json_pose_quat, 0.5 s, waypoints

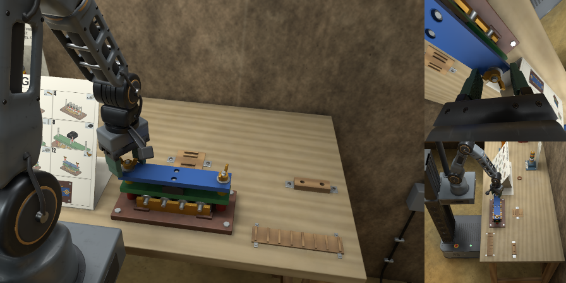R 366 -54 974, 0 0 -100, -82 58 0, 54. Base. Camera -247 -308 1522, 80 8 -60, 13 -99 3
{"arm": {"position": [0.366, -0.054, 0.974], "rotation": [0.001, 0.460, -0.888, -0.001], "gripper": 0.054}, "base": [0.000, 0.000, 0.000]}

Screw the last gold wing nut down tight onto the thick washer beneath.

{"arm": {"position": [0.367, -0.055, 0.974], "rotation": [0.001, 0.642, -0.766, -0.001]}, "base": [-0.001, 0.000, 0.000]}
